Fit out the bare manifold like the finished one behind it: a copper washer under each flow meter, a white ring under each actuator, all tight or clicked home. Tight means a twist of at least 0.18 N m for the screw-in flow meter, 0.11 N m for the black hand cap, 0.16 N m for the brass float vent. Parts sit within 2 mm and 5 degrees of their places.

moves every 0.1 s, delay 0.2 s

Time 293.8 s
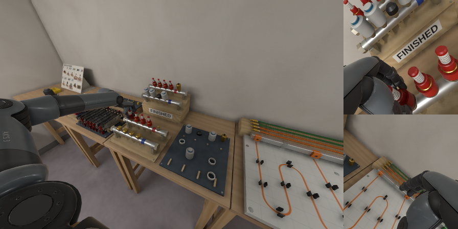C535 R620542277500600500538500593096t517487622i529606623m506607625r482607621e598520169 L432614409500600500456501410026t517475623i525432625m506433625r486457556e399542304 E522536

L499507500t506456478i498524491m500523489r500500501
L500509499t507454477i498525491m500524489
L500509499t507453476i498526490
L500513500499500501500
L500516500
L499519500
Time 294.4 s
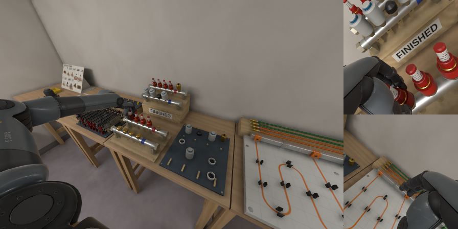C535 R620542277500600500538500593096t517487622i529606623m506607625r482607621e598520169 L432616409500600501456502410024t516474623i525433625m506433624r486457557e399543305 E522536

L499523500
L499526500
L498529500
L498529500
L498525500
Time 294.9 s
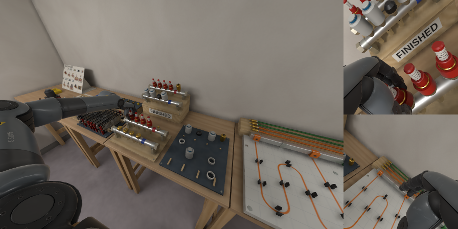C535 R620542277500600501538499593096t517487622i529606623m506607625r482607621e597520171 L432617411500600503456503410024t516474623i525433624m506433624r486457557e399544307 E522536

L498518499
L498510499
L498505500
L499501499
L499500499
